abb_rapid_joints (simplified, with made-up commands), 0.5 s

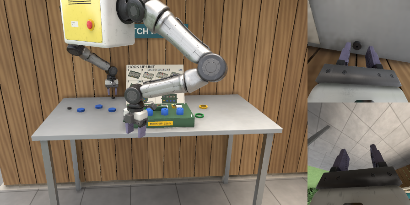R joints 14 59 -124 132 -15 -73 -69, -49 -264 134, -1 0 -100, 1 -100 0, 58. L joints 36 47 -69 60 68 -55 59, 469 453 51, 0 0 -100, -72 70 0, 42. Torso joints 603. Base. Camera -778 -944 614, 74 59 -33, 62 -78 0
T_ROB_R: MoveAbsJ [14.1,58.9,-124.0,131.6,-15.2,-73.2,-68.8], v10, fine, tool0;
T_ROB_R: g_MoveTo 58.0;
T_ROB_L: MoveAbsJ [35.6,46.7,-69.1,60.1,67.8,-54.8,59.3], v10, fine, tool0;
T_ROB_L: g_MoveTo 41.9;
Set_torso [603.2];
Set_base [0.0,0.0,0.0];

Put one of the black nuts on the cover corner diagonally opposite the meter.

T_ROB_L: MoveAbsJ [35.6,46.1,-69.2,59.1,67.7,-54.4,58.0], v10, fine, tool0;
